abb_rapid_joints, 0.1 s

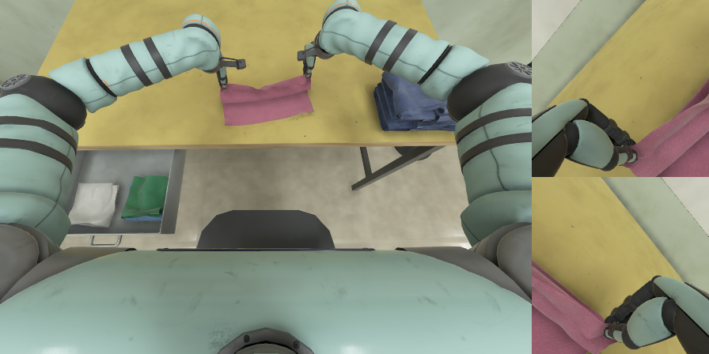R joints 75 44 -65 81 74 -74 70, 632 -134 882, -6 -1 -100, 99 14 -6, 0, tips 13 32 105, 18 41 105, 4 38 105. L joints 72 45 -63 93 71 -93 101, 590 132 881, -5 -1 -100, -99 -14 5, 0, tips 13 -31 105, 18 -41 105, 3 -38 105. Torso joints 226. Base. Head 0 63. Camera 129 0 1321, 32 0 -95, 0 -100 0
T_ROB_R: MoveAbsJ [75.4,44.2,-65.5,81.0,74.3,-74.0,70.3], vmax, fine, tool0;
T_ROB_R: g_MoveTo 0.0;
T_ROB_R: Set_thumb [12.7,32.4,104.5];
T_ROB_R: Set_index [18.4,40.9,105.1];
T_ROB_R: Set_middle [3.6,38.3,105.3];
T_ROB_L: MoveAbsJ [71.9,44.7,-63.3,93.4,71.1,-93.0,100.6], vmax, fine, tool0;
T_ROB_L: g_MoveTo 0.0;
T_ROB_L: Set_thumb [12.6,-31.5,105.2];
T_ROB_L: Set_index [18.3,-40.8,105.1];
T_ROB_L: Set_middle [3.0,-38.4,105.1];
Set_torso [226.5];
Set_base [0.0,0.0,0.0];
Set_head [-0.1,63.0];

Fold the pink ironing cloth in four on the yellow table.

T_ROB_R: MoveAbsJ [76.9,42.8,-64.9,77.6,74.7,-73.6,68.2], vmax, fine, tool0;
T_ROB_R: Set_thumb [17.5,66.5,85.1];
T_ROB_R: Set_index [14.1,17.6,91.0];
T_ROB_R: Set_middle [4.6,27.1,98.2];
T_ROB_L: MoveAbsJ [73.3,44.2,-62.5,90.4,71.8,-92.2,98.0], vmax, fine, tool0;
T_ROB_L: g_MoveTo 0.4;
T_ROB_L: Set_thumb [17.7,-68.6,83.9];
T_ROB_L: Set_index [14.2,-16.9,91.3];
T_ROB_L: Set_middle [5.1,-27.0,98.0];
Set_base [0.2,-0.1,0.0];
Set_head [-0.1,62.9];
